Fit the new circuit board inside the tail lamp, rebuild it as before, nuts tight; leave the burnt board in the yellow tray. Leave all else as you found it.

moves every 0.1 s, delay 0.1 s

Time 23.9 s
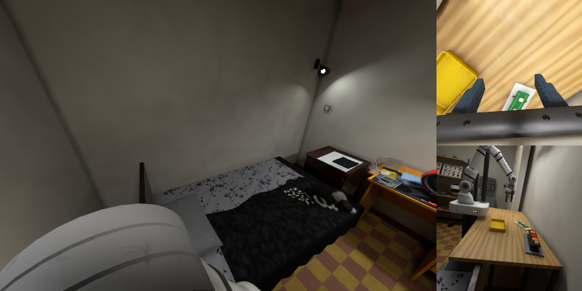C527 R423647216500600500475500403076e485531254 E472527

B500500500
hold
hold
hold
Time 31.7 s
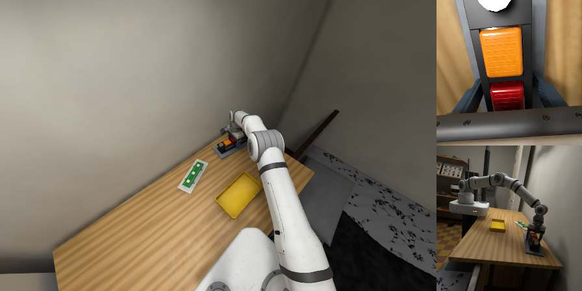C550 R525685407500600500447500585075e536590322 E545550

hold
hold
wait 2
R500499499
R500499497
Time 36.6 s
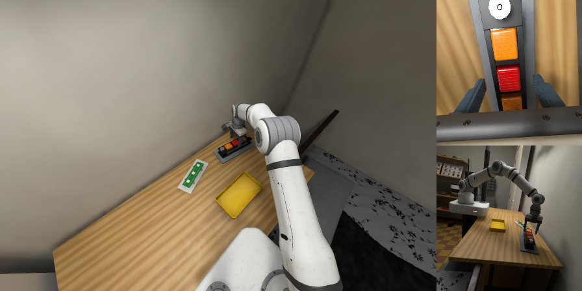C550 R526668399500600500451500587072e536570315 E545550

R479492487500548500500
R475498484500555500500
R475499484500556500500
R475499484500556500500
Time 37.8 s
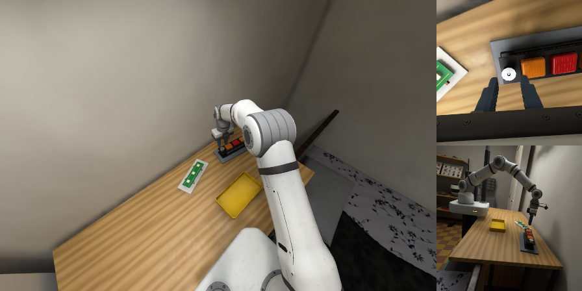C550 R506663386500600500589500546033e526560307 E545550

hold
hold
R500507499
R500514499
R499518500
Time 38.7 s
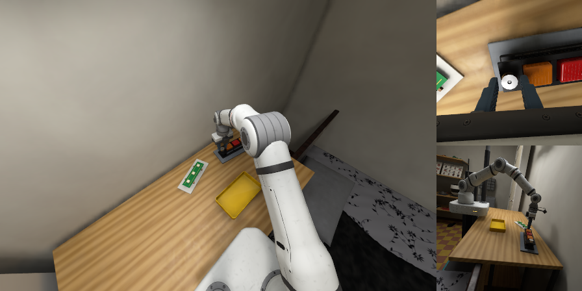C550 R505671386500600500588500547033e525564309 E545550

hold
R500499500500500500481
hold
hold
hold
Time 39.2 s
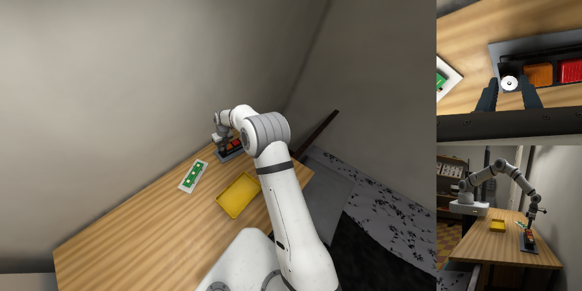C550 R505671386500600500588500547030e525564309 E545550

hold
hold
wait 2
R500500499500477501500
R500500499500454501500
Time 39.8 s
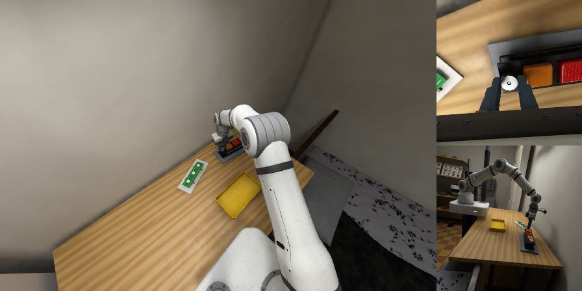C550 R505671386500600500588500547025e525564309 E545550

R500500499500445501500
R500500500499444500500
R500500500499443500500
R500500500499444500500
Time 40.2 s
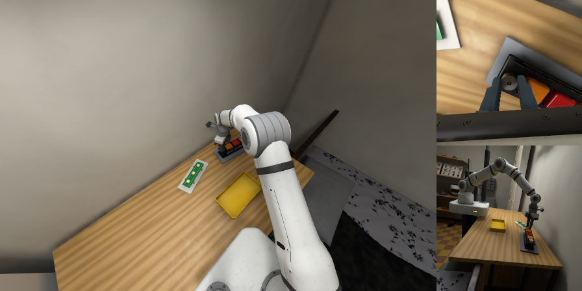C550 R505671386500600500533500594025e525564309 E545550

R500500500499444501500
R500500501499444501500
R500500501499444500500
R500500501499444500500
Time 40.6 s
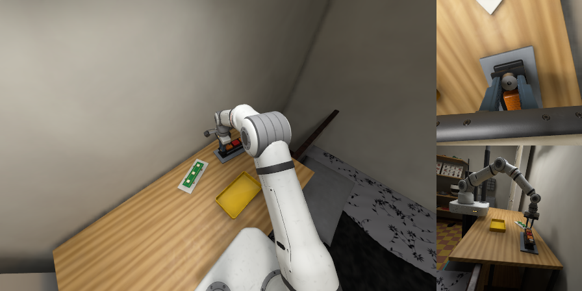C550 R505671386499600500452499588025e526563309 E545550

R500500501499444500500
R500500501500444500500
R500500501500444500500
R500500501500444500500
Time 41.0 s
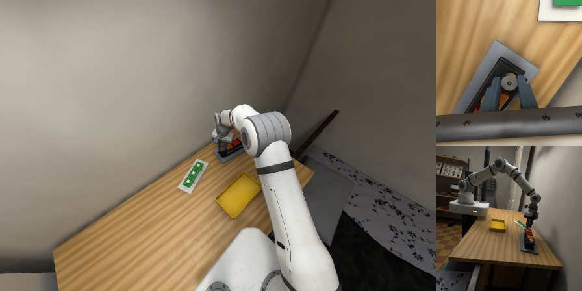C550 R505671386500600500403500523025e526564309 E545550

R500500501500444500500
R499500501500444501500
R499500501500444501500
R499500501500444501500
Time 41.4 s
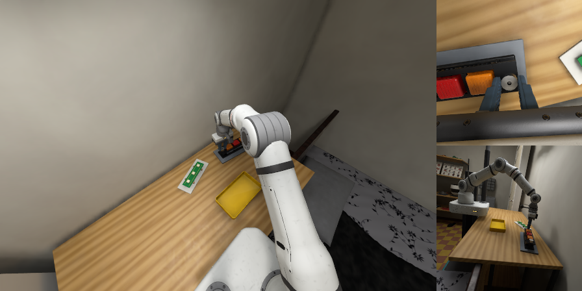C550 R506671386500600500417500443025e526564309 E545550

R499500501499444501500
R499500501499444501500
R499500501499444501500
R499500501499444501500
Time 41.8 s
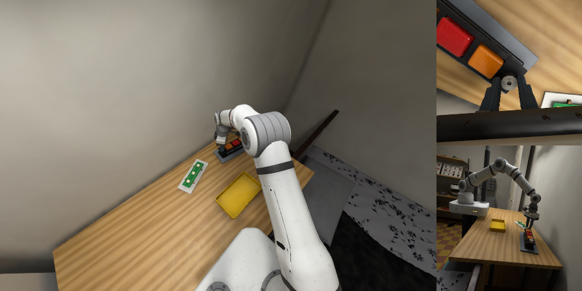C550 R506671386500600500487500401025e526564309 E545550

R499500501499444501500
R499500500499444500500
R499500500500444500500
R499500500500444500500
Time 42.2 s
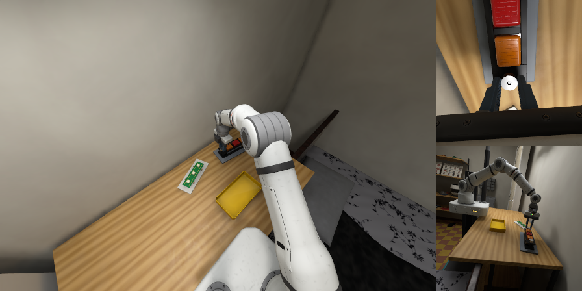C550 R506671386500600500565500424025e526564309 E545550

R499500500499444500500
R499500500499452500510
R500500500500490500508
R500499500500532500500
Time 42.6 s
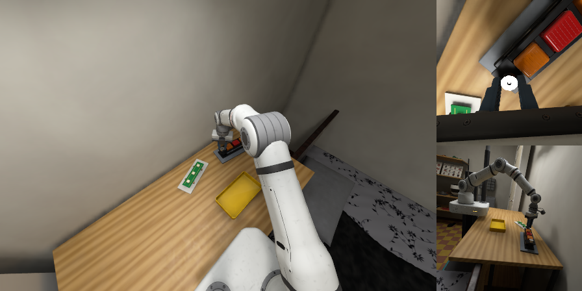C550 R505671386500600500600500492026e525564309 E545550

R500499500500552500500
R500499500500556500500
R500500500500556499500
R500500500500556499500
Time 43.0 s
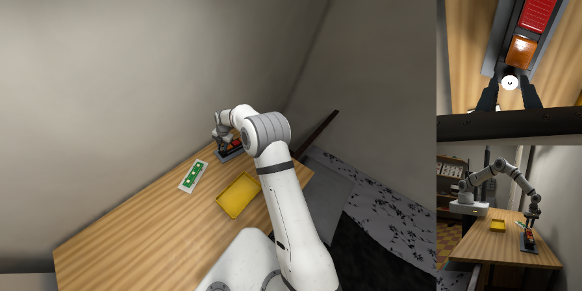C550 R505670386500600500577500436033e526564309 E545550

R500500499501556499500
R500499499501556499500
R500499500500555500500
R500500500500555500500
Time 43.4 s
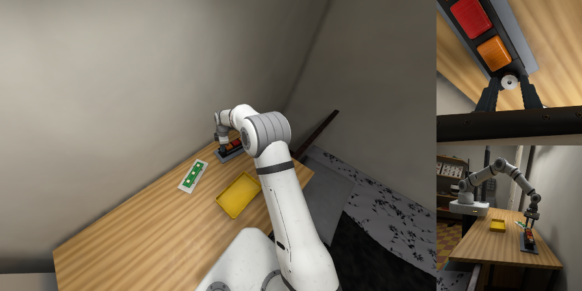C550 R505670386500600500503500400033e525563309 E545550

R500500500500556500500
R500500500501556499500
R500500500501556499500
R500500500500556500500
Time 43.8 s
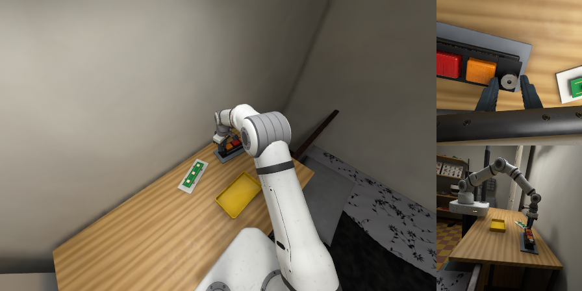C550 R505670386500600500428500430033e526564309 E545550

R500499500500556500500
R500500500500556500500
R500500500501555500500
R500500500501555499500
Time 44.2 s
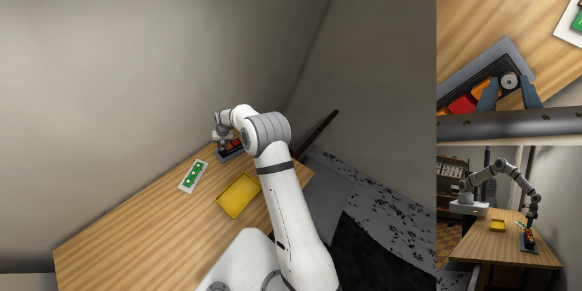C550 R505670386500600500400500506033e526564309 E545550

R500499500500556500500
R500500500500556500500
R500500500500556500500
R500500499500556500500
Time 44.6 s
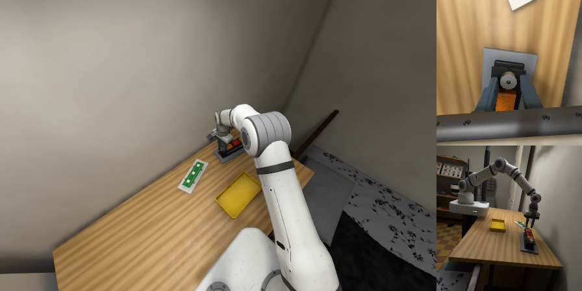C550 R506670386500600500438500578033e526564309 E545550

R500500499501556499500
R500501500501555499500
R500501500500555500500
R500500500500548500487
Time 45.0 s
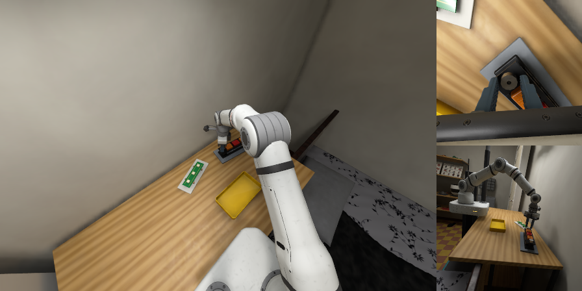C550 R505671386500600500516500599033e526564309 E545550

R500499500500510500500
R500499500500468500500
R500500500500448500500
R500500500500445500500
